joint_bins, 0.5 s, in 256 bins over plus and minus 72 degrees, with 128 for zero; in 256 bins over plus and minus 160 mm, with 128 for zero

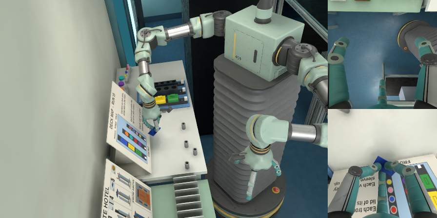R joints 88 32 -110 91 112 -80 64, 521 -171 115, -2 3 -100, 95 31 -1, 9, tips 0 -11 145, 12 7 146, -11 6 146. L joints 83 65 -75 105 -133 124 -93, 455 383 270, 0 0 -100, 0 -100 0, 142, tips 0 82 147, 71 -41 147, -71 -41 147. Torso joints 511. Base. Camera 962 723 1136, -36 -64 -67, -81 57 -11

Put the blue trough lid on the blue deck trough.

130 159 124 146 123 133 147 0 128 128 128 127 128 127 129 129 128 128 128 128 128 128 128 128 255 128 128 128 128 128 128 128 128 128 128 128 128 128
